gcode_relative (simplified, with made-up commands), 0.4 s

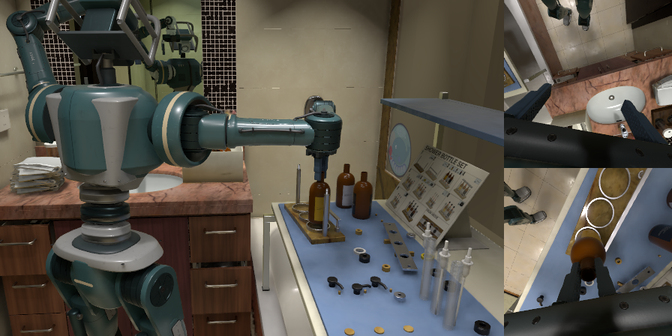R 478 -425 1063, 0 0 -100, 96 -27 0, 22. L 347 231 1414, 0 0 -100, 0 100 0, 110. Base. Camera -778 -781 1462, 87 41 -28, 43 -90 0

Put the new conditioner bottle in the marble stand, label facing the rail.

T1 G91 G1 X-0.7 Y0.9 Z-13.0 A-0.5 B0.5 C0.0 S15.7
